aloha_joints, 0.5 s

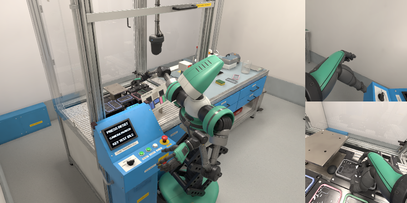R joints 49 111 -120 46 42 39 137, 94 -888 85, 48 7 -88, 18 -98 2, 38, tips 16 11 113, 14 85 114, 7 44 66, -10 41 59, -21 41 53. L joints 27 16 15 144 20 -91 68, 498 262 317, 69 -52 -50, -67 -73 -16, 96, tips 15 12 123, 21 -106 124, 4 -106 125, -13 -107 122, -28 -104 102. Torso joints 218. Base. Camera 937 902 1093, -44 -74 -51, -86 51 1
[0.476, 0.277, 0.262, 2.508, 0.355, -1.586, 1.182, 1.00, 0.015, 0.012, 0.123, 0.021, -0.106, 0.124, 0.004, -0.106, 0.125, -0.013, -0.107, 0.122, -0.028, -0.104, 0.102, 0.863, 1.930, -2.088, 0.808, 0.732, 0.677, 2.393, 0.40, 0.016, 0.011, 0.113, 0.014, 0.085, 0.114, 0.007, 0.044, 0.066, -0.010, 0.041, 0.059, -0.021, 0.041, 0.053, 0.218, 0.000, 0.000, 0.000]

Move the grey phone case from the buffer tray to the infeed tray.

[0.475, 0.277, 0.263, 2.507, 0.356, -1.585, 1.181, 1.00, 0.015, 0.012, 0.123, 0.021, -0.106, 0.124, 0.004, -0.106, 0.125, -0.013, -0.107, 0.122, -0.028, -0.104, 0.102, 0.720, 2.249, -1.857, 1.291, 0.725, 0.401, 2.388, 0.24, 0.016, 0.027, 0.109, 0.017, 0.067, 0.109, 0.007, 0.045, 0.063, -0.010, 0.042, 0.057, -0.021, 0.041, 0.052, 0.218, 0.000, 0.000, 0.000]
